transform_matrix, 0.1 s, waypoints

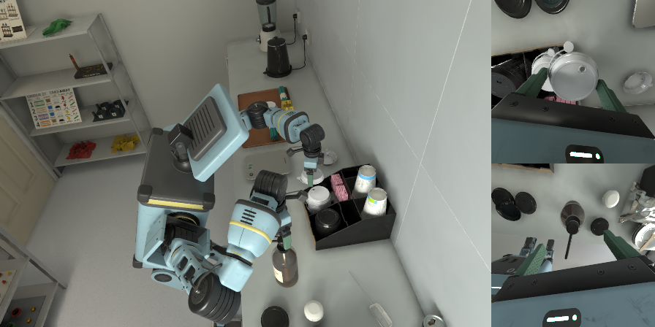R 377 -280 308, 0 -1 -100, 35 -94 1, 110. L 556 70 152, -1 -1 -100, 34 94 -2, 92. Base. Camera 368 -860 1165, -6 72 -69, 99 -7 -15
right matrix: 0.937 0.349 -0.001 0.377 0.349 -0.937 -0.010 -0.280 -0.004 0.009 -1.000 0.308; gripper: 0.110
left matrix: -0.940 0.341 -0.007 0.556 0.341 0.940 -0.014 0.070 0.002 -0.016 -1.000 0.152; gripper: 0.092
base: 0.000 0.000 0.000

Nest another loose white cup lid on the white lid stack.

right matrix: 0.936 0.352 -0.001 0.376 0.352 -0.936 -0.006 -0.280 -0.003 0.006 -1.000 0.308
left matrix: -0.899 0.438 0.020 0.567 0.438 0.899 -0.011 0.044 -0.023 -0.001 -1.000 0.159
